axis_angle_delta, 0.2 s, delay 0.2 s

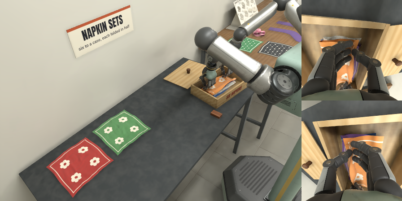R 528 -110 68, 17 -1 -99, -99 1 -17, 0, tips 0 -7 143, 23 6 146, 0 10 146, -23 7 146. L 531 83 67, 17 -1 -99, 99 0 17, 0, tips 0 8 144, 23 -6 146, 0 -9 145, -23 -6 145. Base. Camera -189 1032 934, 63 -44 -64, -62 -78 -9

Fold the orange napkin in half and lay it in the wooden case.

right position: 0.3 0.0 -0.4; rotation: 0.50 -0.87 0.02 0.6; thumb: 0.0 0.3 -0.1; index: 0.0 0.0 0.0; middle: 0.0 -1.0 -0.4; ring: 0.0 0.0 0.0
left position: 0.3 0.0 -0.4; rotation: -0.11 -0.99 0.01 0.4; gripper: 0.0; thumb: 0.0 -0.4 -0.2; index: 0.0 0.0 0.0; middle: 0.0 0.8 -0.4; ring: 0.0 0.0 0.0
base: 0.0 0.0 0.0
